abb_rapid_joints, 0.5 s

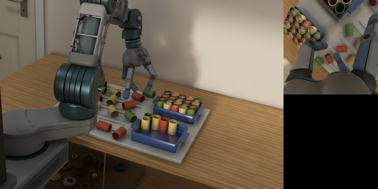R joints 45 -54 27 97 28 56 -102, 578 -159 107, -1 -27 -96, 4 96 -27, 32, tips 0 -26 157, 124 0 138, 0 25 157, -124 0 138. Torso joints 536. Base. Camera -736 -620 764, 85 29 -44, 37 -93 9
MoveAbsJ [44.6,-53.6,27.3,96.9,28.1,55.7,-101.9], vmax, fine, tool0;
g_MoveTo 32.1;
Set_thumb [0.0,-25.8,157.1];
Set_index [123.7,0.0,138.4];
Set_middle [0.0,25.3,157.2];
Set_ring [-124.0,0.0,138.2];
Set_torso [536.4];
Set_base [0.0,0.0,0.0];

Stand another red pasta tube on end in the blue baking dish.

MoveAbsJ [19.4,-38.9,48.7,75.1,60.1,54.0,-118.2], vmax, fine, tool0;
Set_index [123.6,0.0,138.9];
Set_middle [0.0,25.4,157.2];
Set_ring [-123.4,0.0,138.5];
